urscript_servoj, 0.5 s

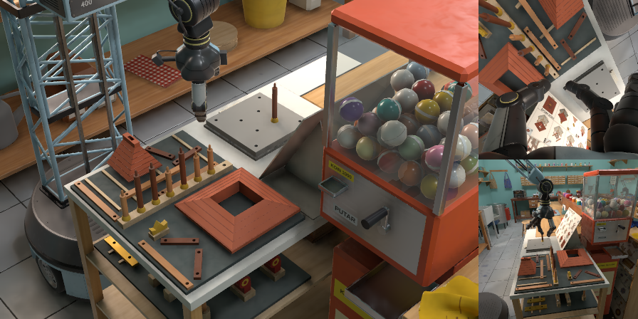R joints 34 41 33 101 -25 49 -126, 710 -100 1053, -5 4 -100, -73 68 7, 28, tips 0 -27 176, 30 124 158, 0 24 178, -30 124 158. Torso joints 622. Camera 1872 -1013 2041, -59 52 -62, 68 74 -2
servoj([0.5897, 0.7136, 0.5811, 1.7630, -0.4405, 0.8624, -2.2059])
rq_move(209)
set_thumb([0.000, -0.027, 0.176])
set_index([0.030, 0.124, 0.158])
set_middle([0.000, 0.024, 0.178])
set_ring([-0.030, 0.124, 0.158])
set_torso([0.622])

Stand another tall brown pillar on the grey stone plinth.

servoj([0.6491, 0.8023, 0.5396, 1.6279, -0.4523, 0.9024, -2.2741])
rq_move(208)
set_index([0.030, 0.125, 0.157])
set_middle([0.000, 0.025, 0.178])
set_ring([-0.030, 0.125, 0.157])
